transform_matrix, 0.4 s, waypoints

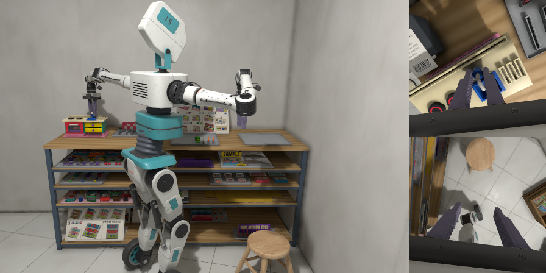R 352 -328 240, 0 0 -100, -48 -88 0, 70. L -57 812 152, 0 1 -100, 56 -83 -1, 23. Base. Camera -737 -1365 565, 61 75 -26, 78 -62 2
right matrix: 0.876 -0.482 0.001 0.352 -0.482 -0.876 0.002 -0.328 0.000 -0.002 -1.000 0.240; gripper: 0.070
left matrix: 0.829 0.560 0.000 -0.057 0.560 -0.829 0.006 0.812 0.003 -0.005 -1.000 0.152; gripper: 0.023
base: 0.000 0.000 0.000

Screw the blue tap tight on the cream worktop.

left matrix: 0.834 0.552 0.000 -0.057 0.552 -0.834 0.006 0.812 0.003 -0.005 -1.000 0.152; gripper: 0.040
